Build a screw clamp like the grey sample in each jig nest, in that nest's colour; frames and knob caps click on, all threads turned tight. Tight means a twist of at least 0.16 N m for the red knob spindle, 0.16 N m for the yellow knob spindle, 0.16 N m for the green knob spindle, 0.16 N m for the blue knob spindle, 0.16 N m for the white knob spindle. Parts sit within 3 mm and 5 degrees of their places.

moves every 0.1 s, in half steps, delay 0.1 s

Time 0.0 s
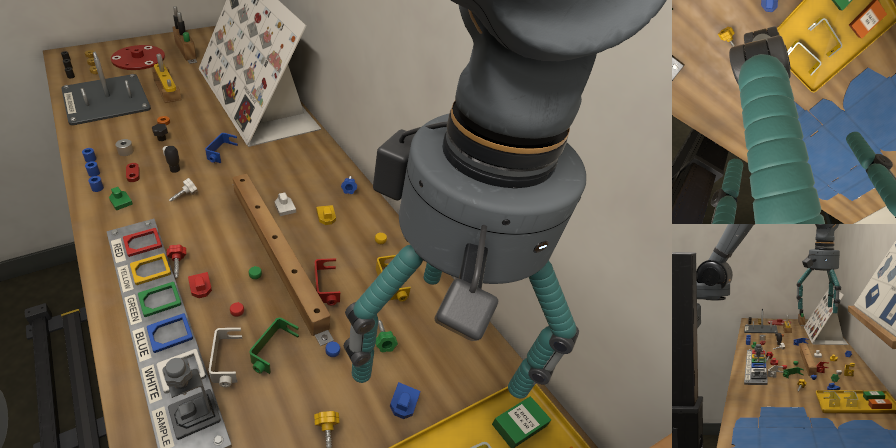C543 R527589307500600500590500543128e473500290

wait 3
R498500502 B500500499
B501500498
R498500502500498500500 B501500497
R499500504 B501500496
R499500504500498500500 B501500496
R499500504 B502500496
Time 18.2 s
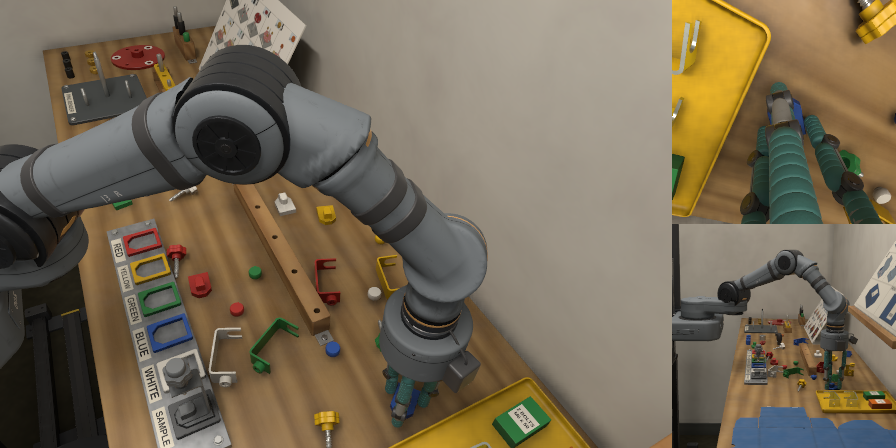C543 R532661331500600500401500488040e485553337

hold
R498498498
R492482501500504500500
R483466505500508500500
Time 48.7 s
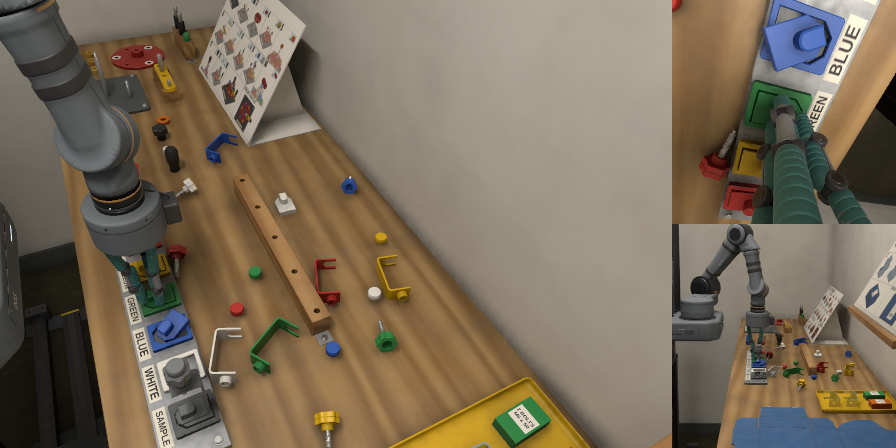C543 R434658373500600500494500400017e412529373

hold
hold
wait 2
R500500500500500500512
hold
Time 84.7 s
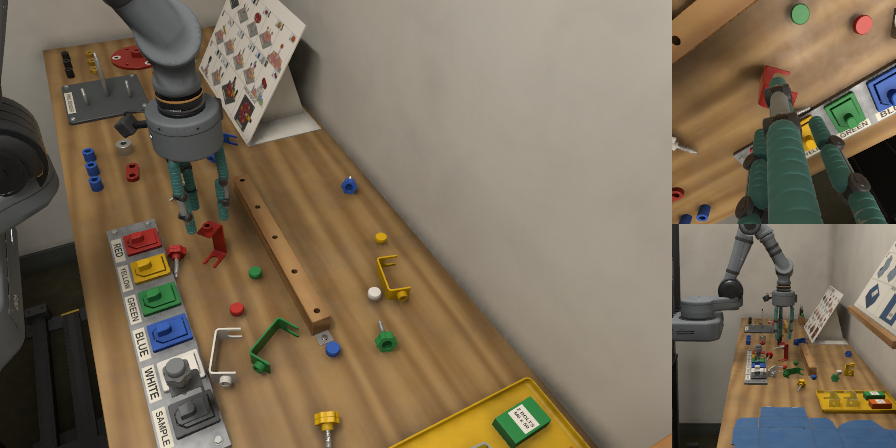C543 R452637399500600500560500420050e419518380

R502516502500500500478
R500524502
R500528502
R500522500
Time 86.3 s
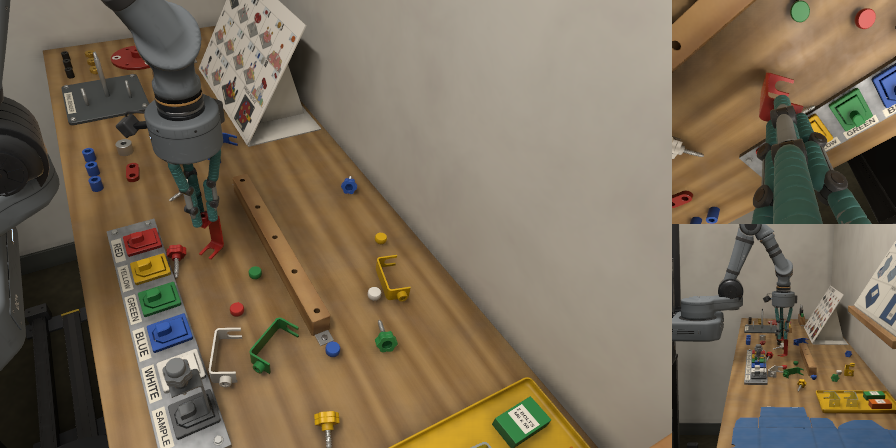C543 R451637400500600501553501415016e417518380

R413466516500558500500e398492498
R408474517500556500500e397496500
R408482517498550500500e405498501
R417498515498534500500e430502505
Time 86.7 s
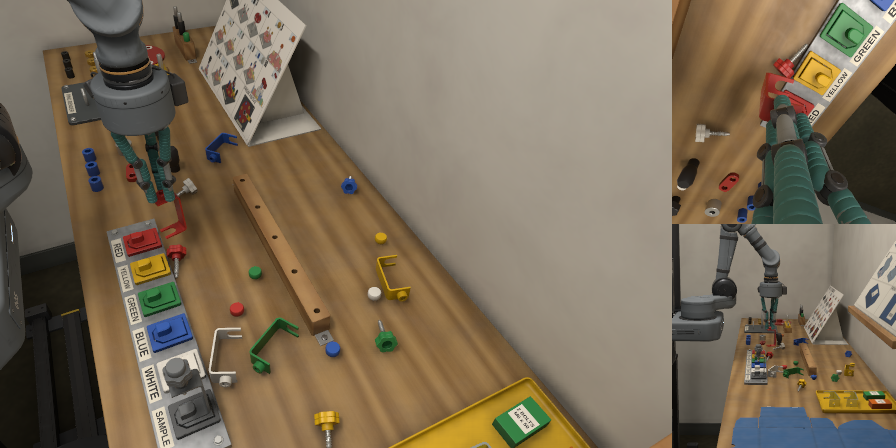C543 R433629403501600501513501401016e395516378

R437514512500520502500e455502509
R467522507e484504515
R488524502
R500514500500500500500
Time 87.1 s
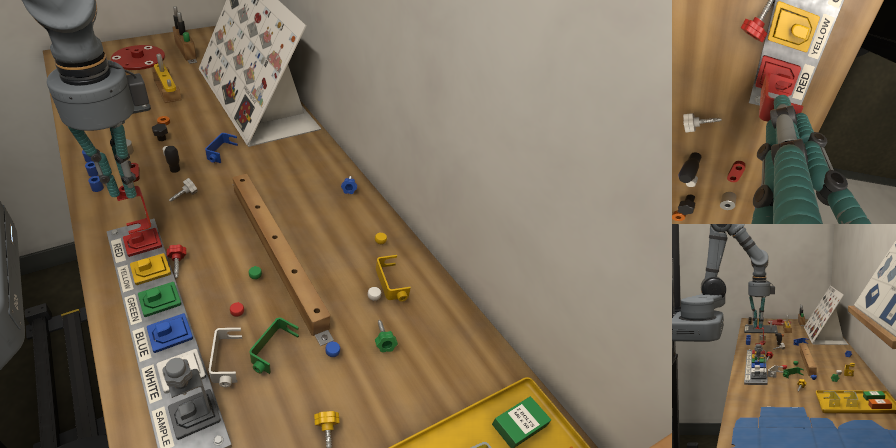C543 R419631405500600500495500400016e385516380

hold
hold
R500500500
R500504500500498500500
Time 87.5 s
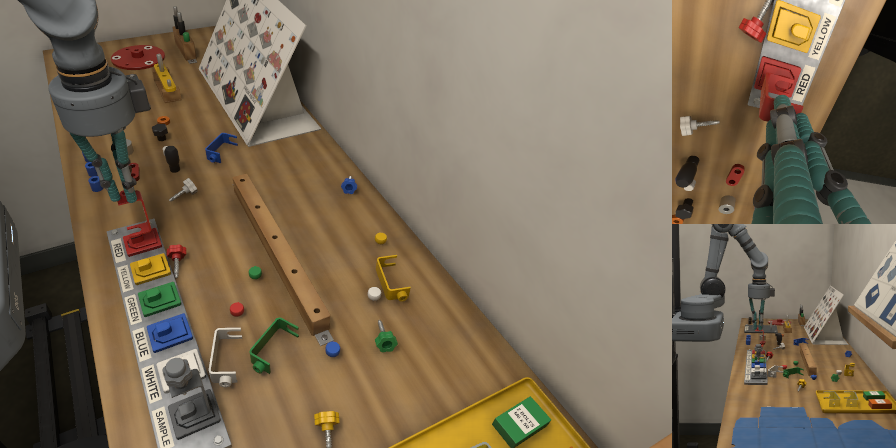C543 R419633405500600500495500400016e386516381

R500508500500496500500
R500510500
R500510500
R500510500
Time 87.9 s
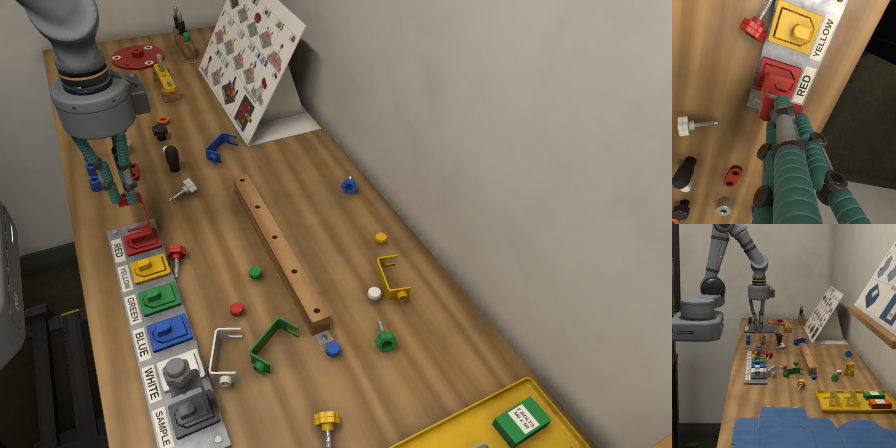C543 R419634405500600500497500400016e387517382

R500512500
R500512500e502506510
R500510500
R500510500
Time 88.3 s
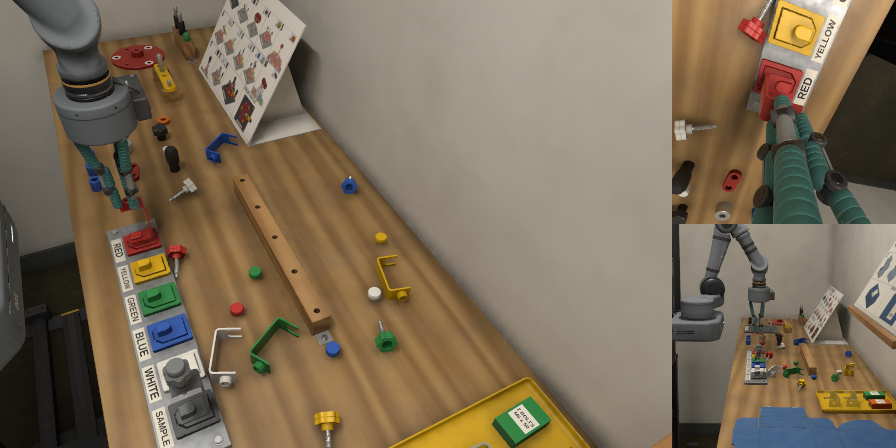C543 R419637405500600500497500400016e388517383

R500510500
R500512500
R500514500
R500518500
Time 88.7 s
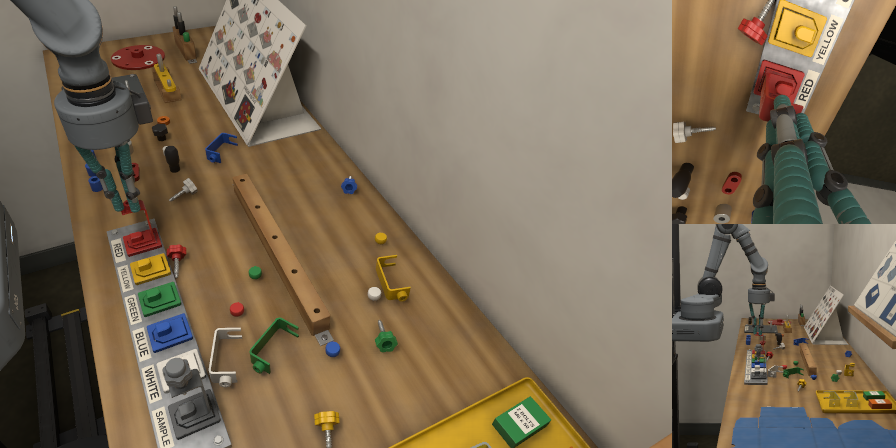C543 R419638405500600501497501400016e389518384

R500522500e508512511
R500522500
hold
hold
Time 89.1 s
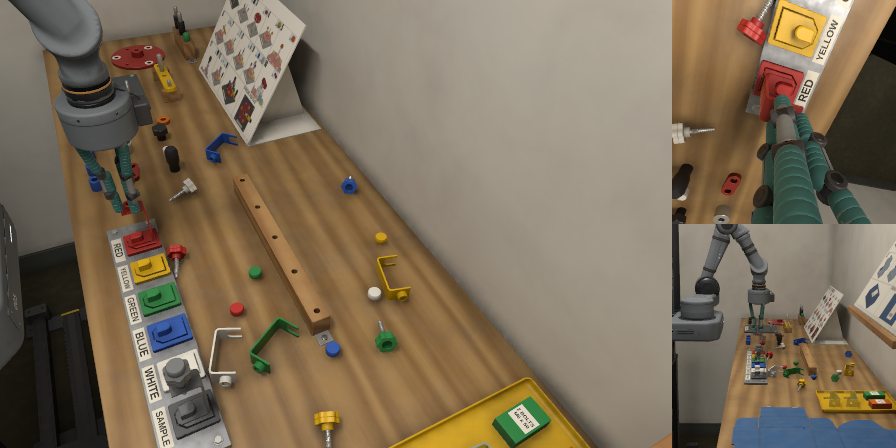C543 R419639405500600501497501400016e389519385

R500510502
R498502500500500500512
R498500500
hold
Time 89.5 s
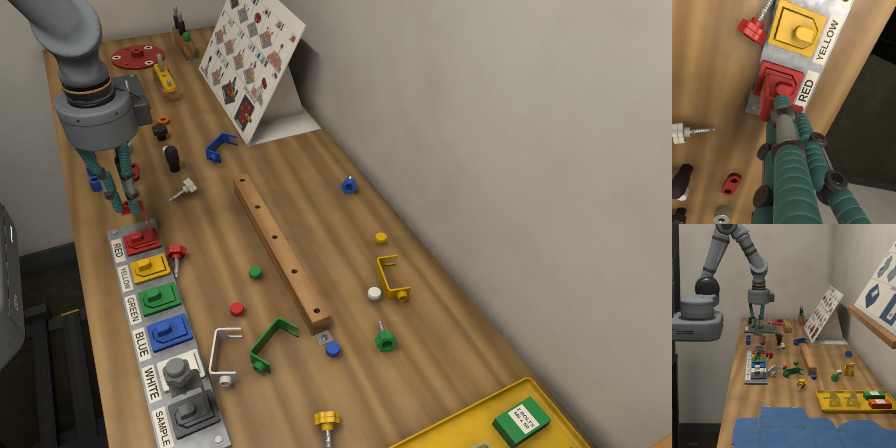C543 R419639405501600501497501400018e388518384

hold
R500500500
R502484500500508500500
R508468499502520500492e475498484
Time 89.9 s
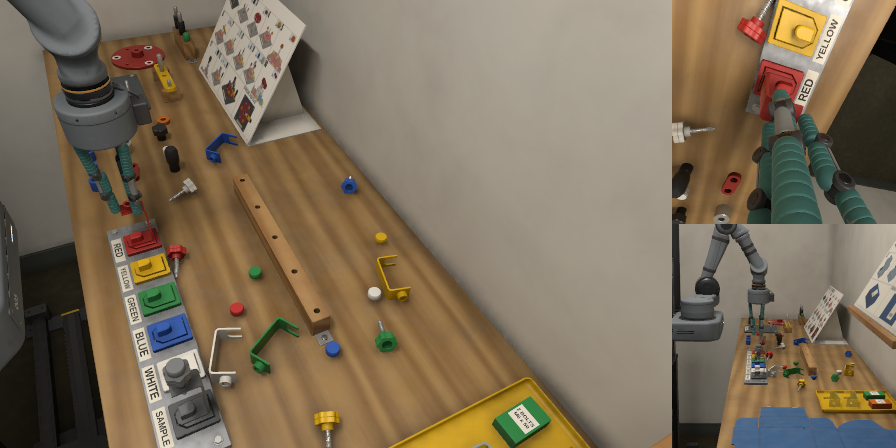C543 R419638405500600500496500400028e387518384

R526470496507550503500
R545482491511580506500
R569494489511596508500
R579500487510600511500
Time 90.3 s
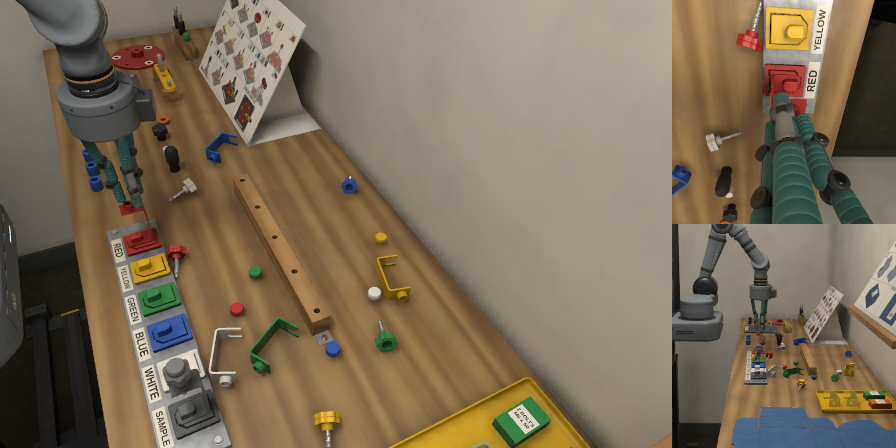C543 R424633404499600505462505408020e387518381

R581500485510600513500
R582502483510598515500
R588504482509598517500
R592506483507594519500
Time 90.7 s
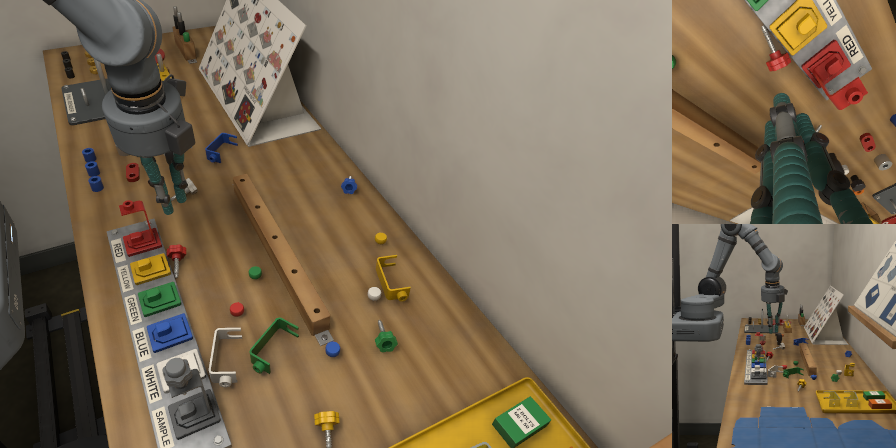C543 R441633401497599514409503459020e401520380

R592506483507592519500
R592508483507590519500
R594508483505590521500
R598510482506588523500e582534479
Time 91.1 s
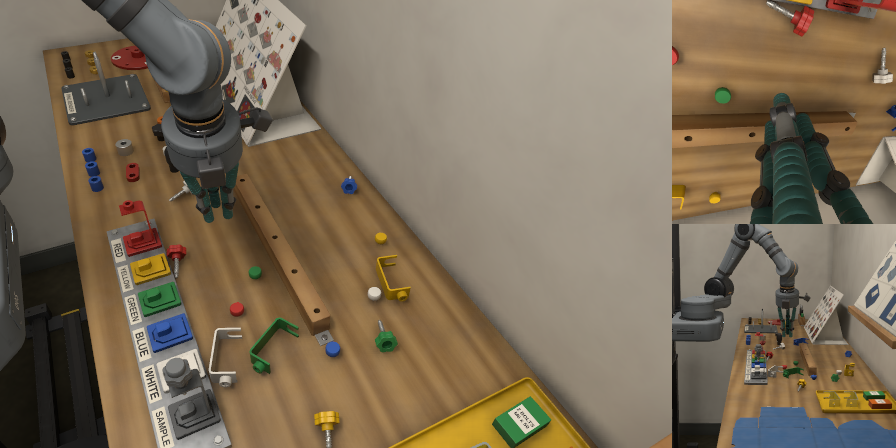C543 R464635397494597524407486535020e425526376

R600512480506586525500e585538474
R598512480506582525500e587540472
R602512482506580527500e589546472
R604514481504578528500e592546469
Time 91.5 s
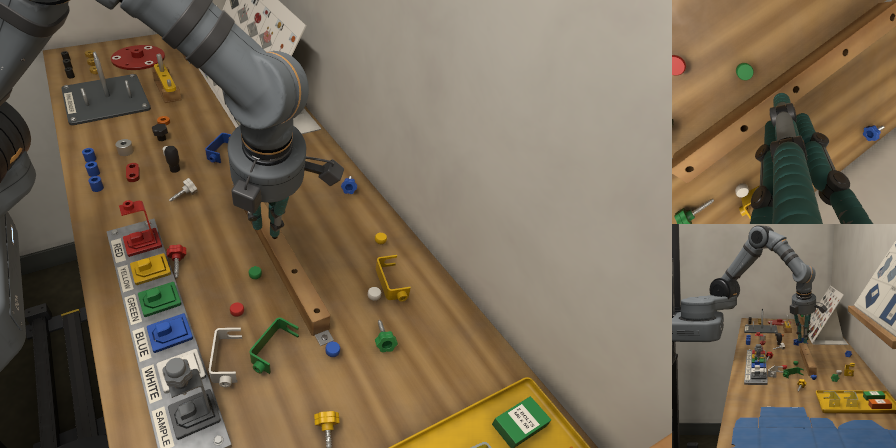C543 R482637393492595530444471578020e440532372

R604518481502574528500e592550469
R606522479502570528500e588560468
R608524481504566526500
R606528481503558522500
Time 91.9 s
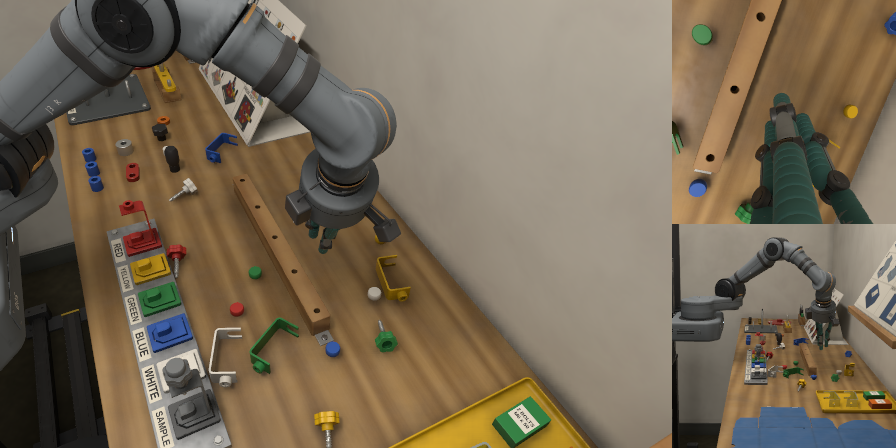C543 R508641388490592538507463593020e466548363

R597534484503540516500
R580538491501522508500
R548536498500506500500
R521528505501496494500
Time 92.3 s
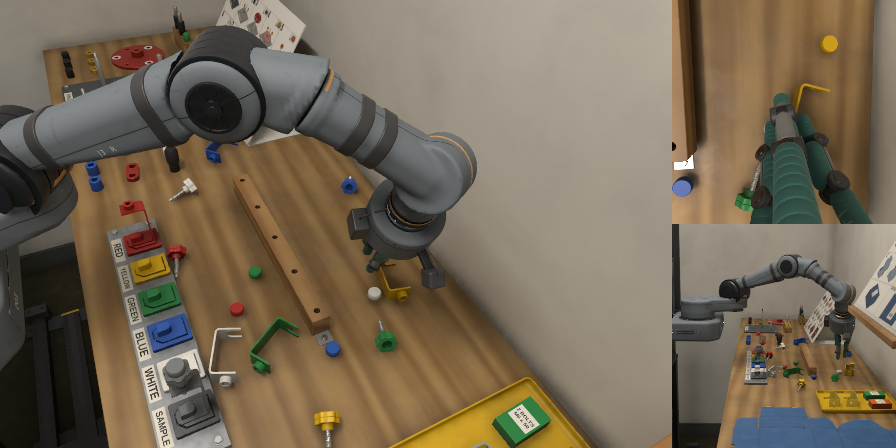C543 R526648385489590541534464587020e478559359

R505514505
R501504504
hold
hold
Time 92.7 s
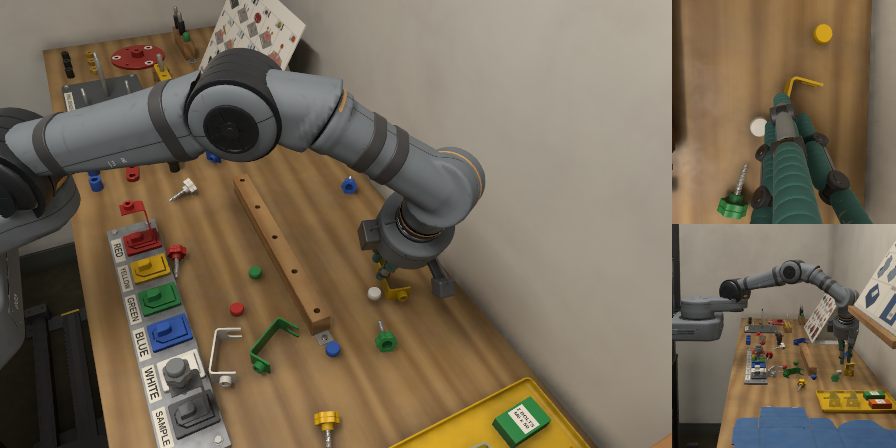C543 R528651386490590542532463587020e480563358

R499508504
R497518509
R496530513500498500500
R496536515
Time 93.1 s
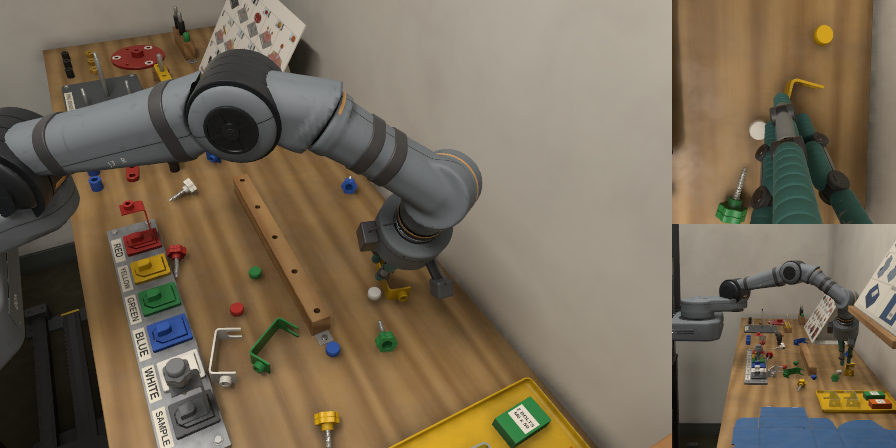C543 R528653387491590542532463587020e480564359

R497534517
R498528512
R499518508
R499510504500500498480
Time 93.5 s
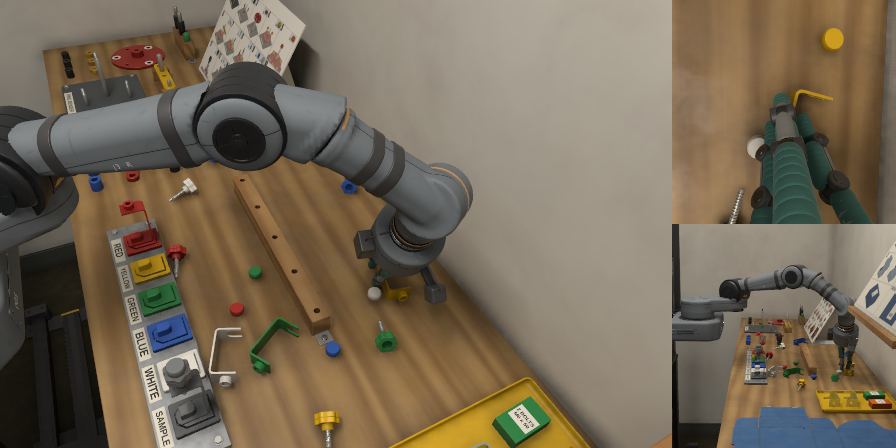C543 R527661390490590541531463588020e481568361

hold
hold
hold
hold
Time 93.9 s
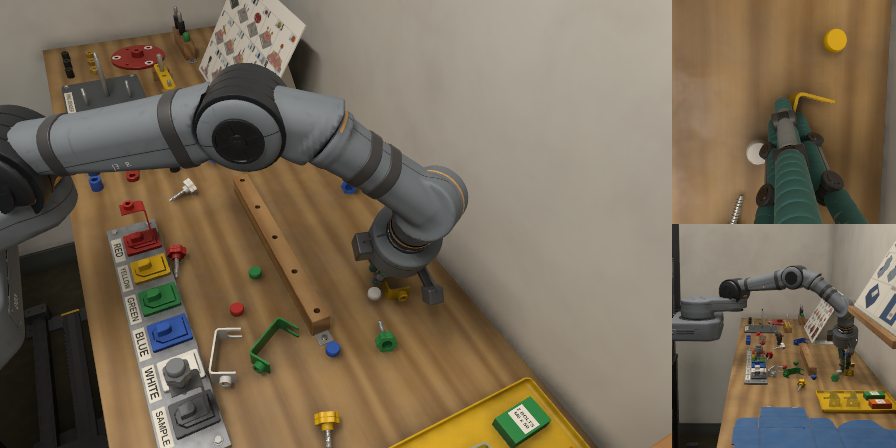C543 R527662390491591541531463588009e481568362

hold
hold
hold
R500496500
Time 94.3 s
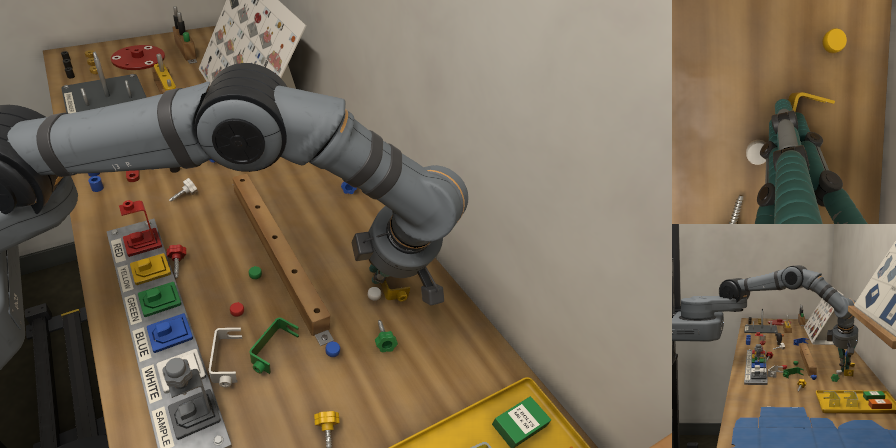C543 R527662390491591541531463588008e481568362

R500478500
R498460500502496498500
R488454500509468491500
R476460500519438479500
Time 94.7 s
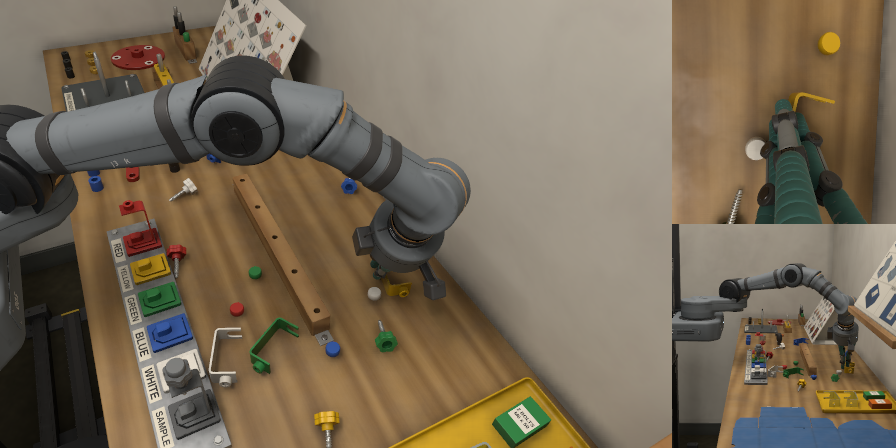C543 R527656390491590542527461588007e480564361

R467474499527420469500
R457484499533414464500
R449488500534412460500
R447492498536414458500
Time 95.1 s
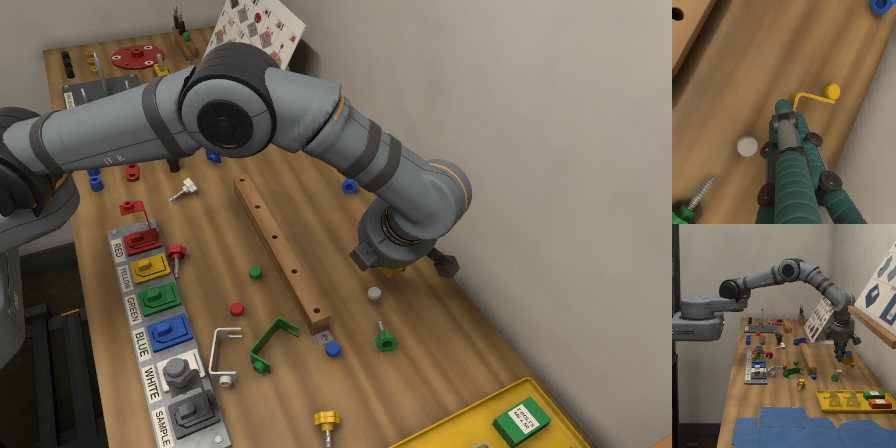C543 R520651390485585551472447580007e479561357

R443494499537416455500
R441494499539420453500e493500481
R441494499543422451500e489504482
R437496500542424449500e497504480
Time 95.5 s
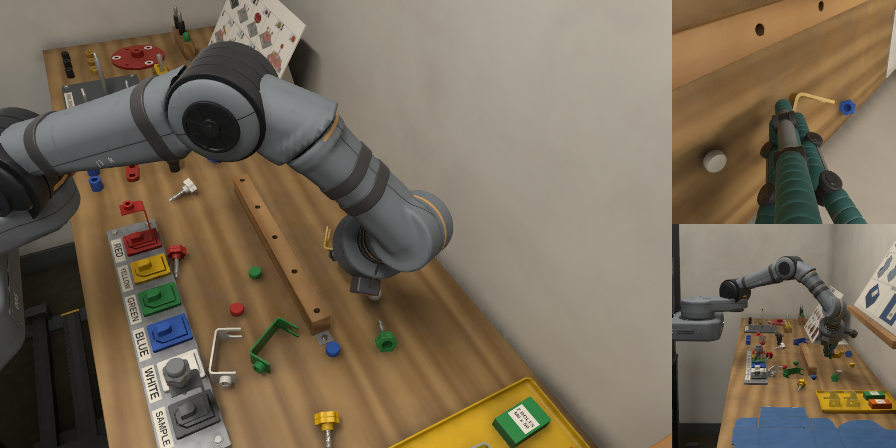C543 R508650390477576561418451530007e478559353

R435498498546426446500
R435500496548430444500
R433500497548434444500
R429500499549438441500
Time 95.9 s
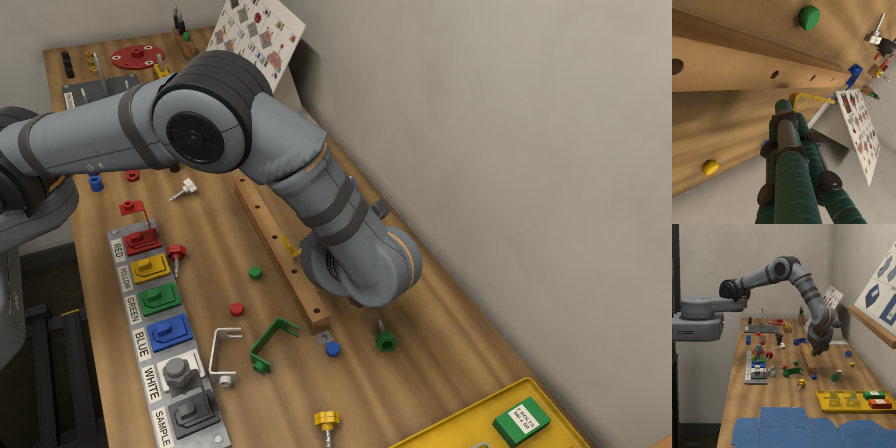C543 R494649390470564570405489470007e476559348

R427502498551440439500
R423504498551442439500
R418506497551448439500
R416508497549454441500
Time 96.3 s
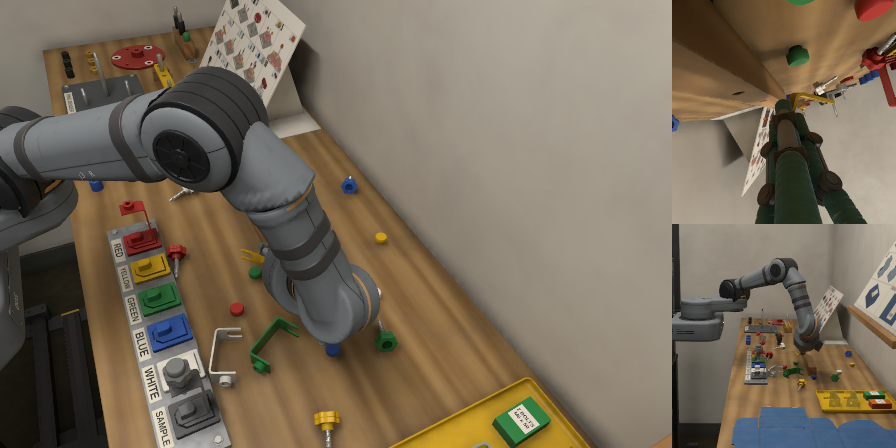C543 R478649390464552577434545439007e475561343

R418516497541464453500e490528477
R427524498527474467500e486528486
R453528497e492524491
R479526497498498500500e499518496
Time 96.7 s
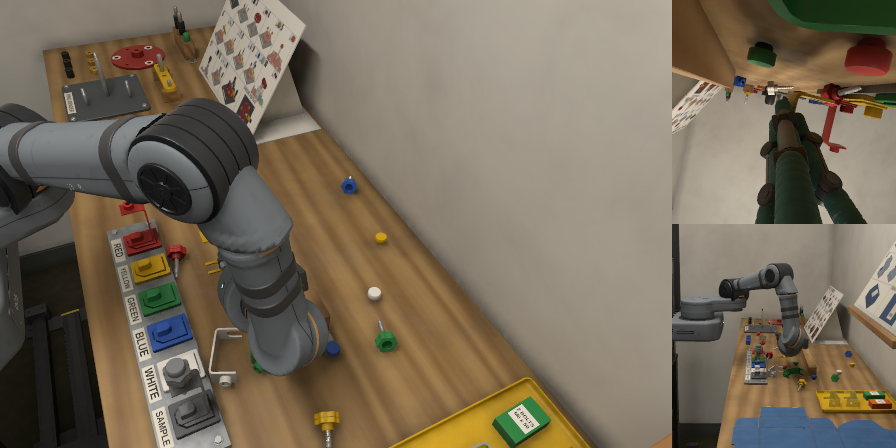C543 R461653390460542581472579446007e473566338

R496516499e506510499
Re500502502
hold
hold
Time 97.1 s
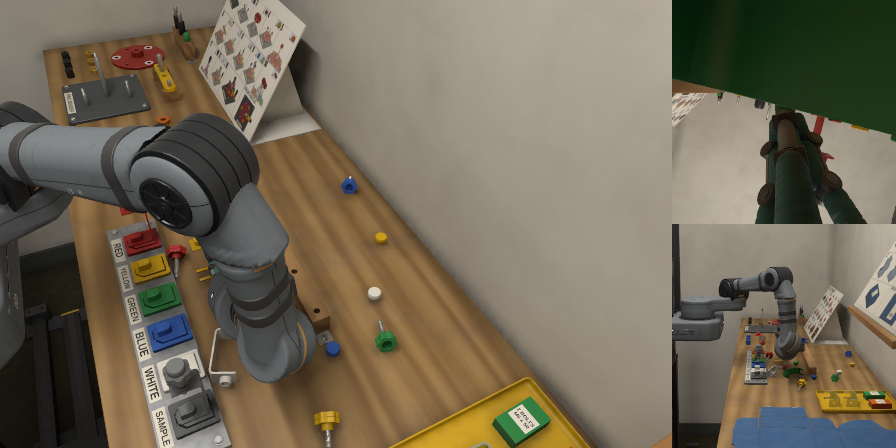C543 R459656389459542581473579445007e473569337

hold
R500500498
hold
R500500498
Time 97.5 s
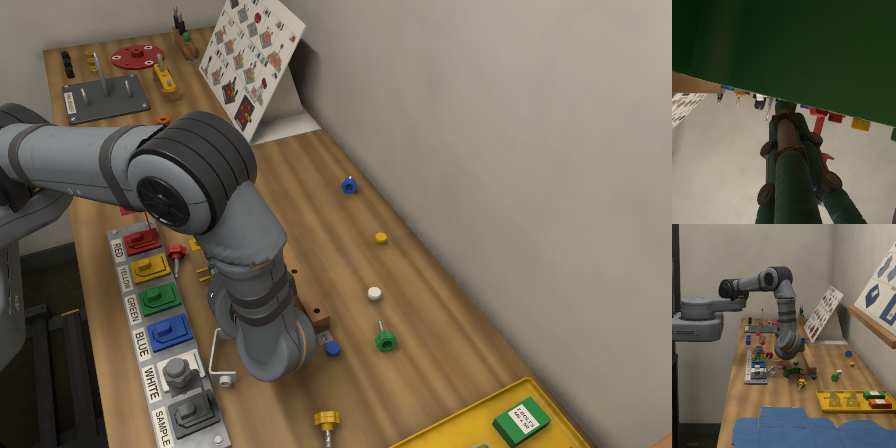C543 R459656389459543581473579445007e472568337

hold
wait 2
R500502500
R500508500
R500510500
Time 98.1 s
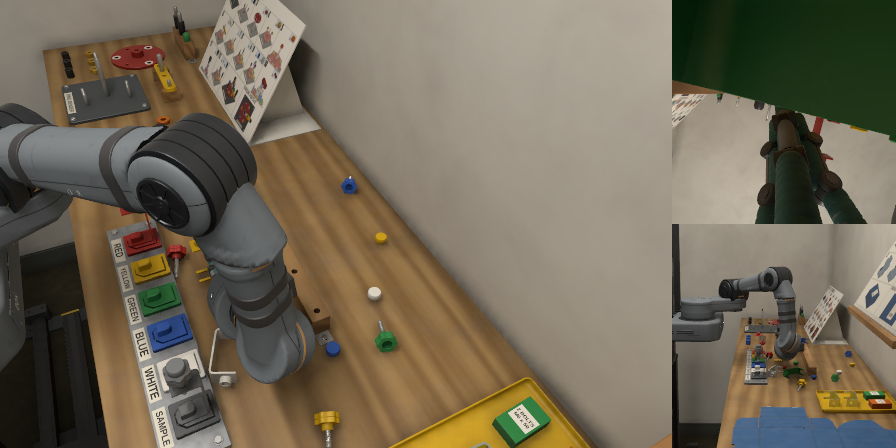C543 R459657389459543581473579445007e473569337

R500510500
R500508500
R500506500
R500506500
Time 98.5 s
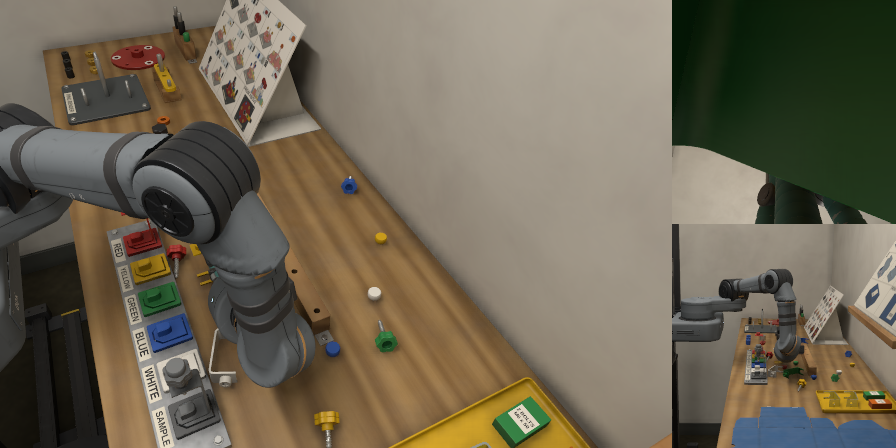C543 R459659389459542581473579445007e473571337

R500506500
R500500500
hold
hold
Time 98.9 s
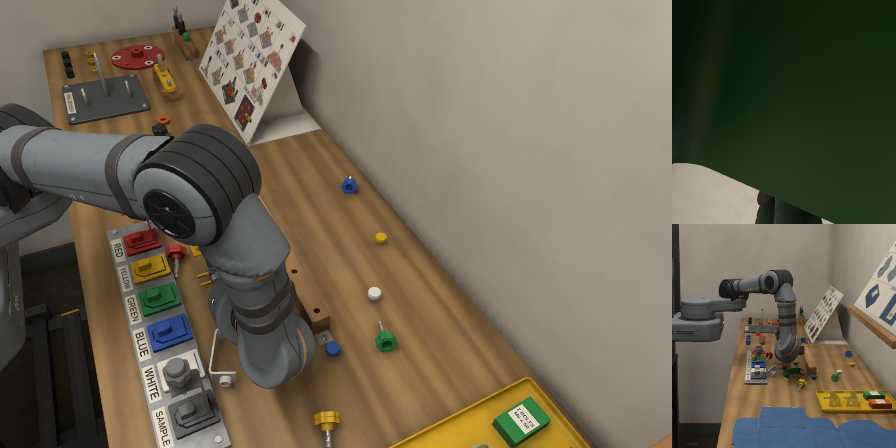C543 R459659389459542581473579445007e473571337

hold
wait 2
R500500500500500500514
hold
hold
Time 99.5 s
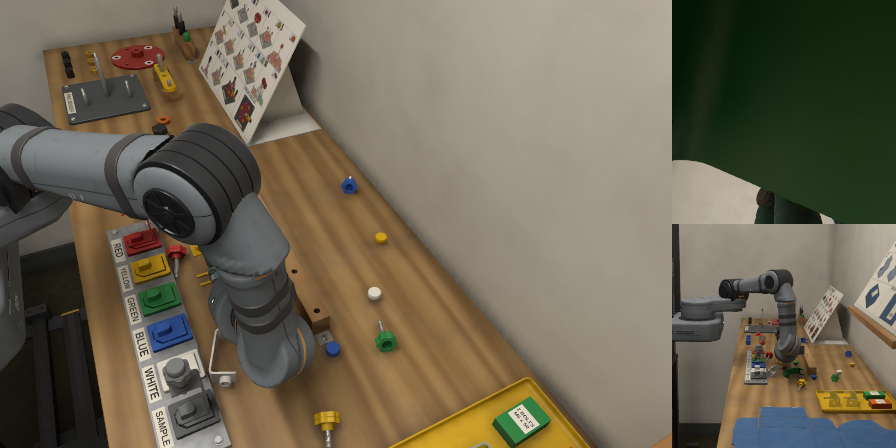C543 R459659389459542581473579445012e473571337

hold
hold
R506494489
R514484471
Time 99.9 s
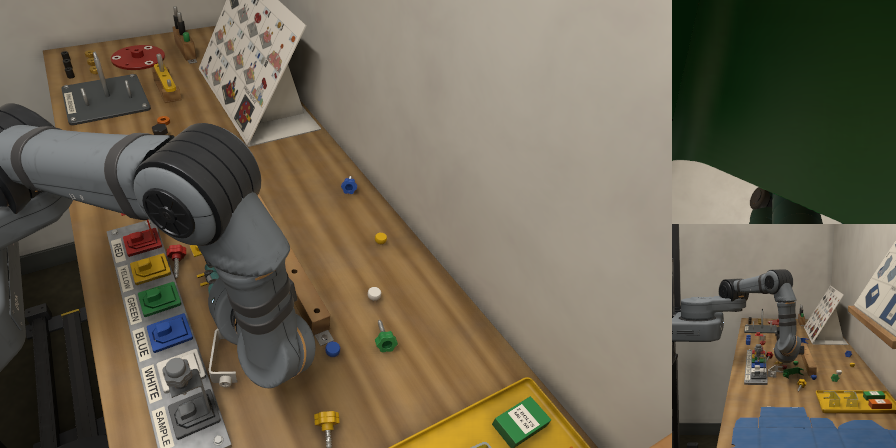C543 R459659389459542581473579445022e473571337

R520470458493500497500
R519454456484500490529
R510446472471500484500
R496446490458500478500
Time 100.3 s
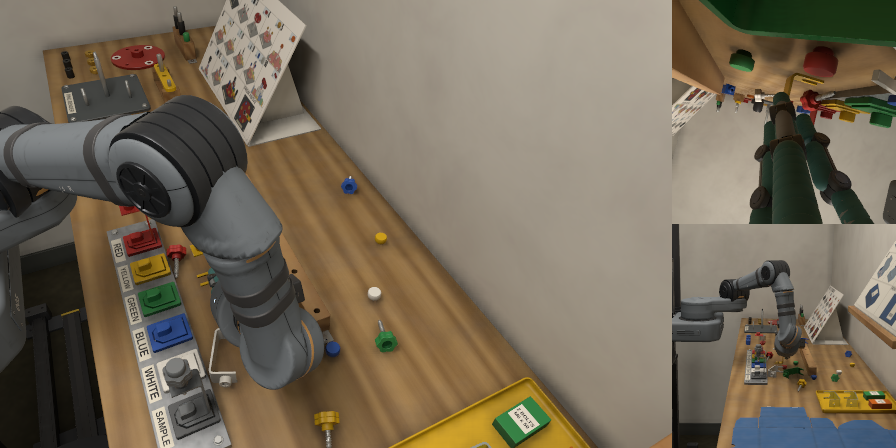C543 R463651380462551577476575438024e471563334

R489454506450498476500
R483460511447498474500
R482466513449500474500
R480470513450500476500
